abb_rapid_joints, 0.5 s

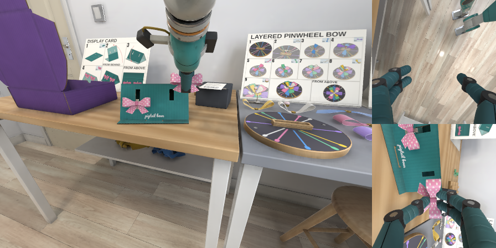R joints 121 60 -102 136 -137 99 -48, 514 -188 123, 74 -31 -60, 53 -28 80, 11, tips 0 -16 145, 12 12 146, -12 13 146. L joints 111 88 -74 135 -80 82 -127, 386 222 137, 7 -3 -100, -94 33 -7, 85, tips 0 52 145, 12 -50 146, -12 -50 147. Torso joints 393. Base. Head -24 25. Camera 181 -37 171, 83 -37 -43, -41 -91 0
T_ROB_R: MoveAbsJ [121.1,60.3,-101.8,135.7,-137.1,99.1,-48.0], vmax, fine, tool0;
T_ROB_R: g_MoveTo 11.5;
T_ROB_R: Set_thumb [0.0,-16.1,145.1];
T_ROB_R: Set_index [11.5,12.4,146.2];
T_ROB_R: Set_middle [-11.5,12.7,146.5];
T_ROB_L: MoveAbsJ [111.2,88.4,-74.2,135.2,-79.9,82.2,-127.2], vmax, fine, tool0;
T_ROB_L: g_MoveTo 85.3;
T_ROB_L: Set_thumb [0.0,52.1,145.3];
T_ROB_L: Set_index [11.5,-50.3,146.4];
T_ROB_L: Set_middle [-11.5,-50.4,146.6];
Set_torso [393.0];
Set_base [0.0,0.0,0.0];
Set_head [-24.1,25.2];

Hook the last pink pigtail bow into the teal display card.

T_ROB_R: MoveAbsJ [121.1,49.3,-110.3,126.9,-145.6,99.6,-43.3], vmax, fine, tool0;
T_ROB_R: g_MoveTo 0.0;
T_ROB_R: Set_thumb [0.0,-8.1,142.1];
T_ROB_R: Set_index [11.5,8.6,144.8];
T_ROB_R: Set_middle [-11.5,8.7,145.2];
T_ROB_L: MoveAbsJ [111.4,88.6,-74.0,135.3,-79.6,82.3,-127.2], vmax, fine, tool0;
T_ROB_L: g_MoveTo 85.6;
T_ROB_L: Set_thumb [0.0,52.3,145.3];
T_ROB_L: Set_index [11.5,-50.7,146.4];
T_ROB_L: Set_middle [-11.5,-50.4,146.5];
Set_torso [391.6];
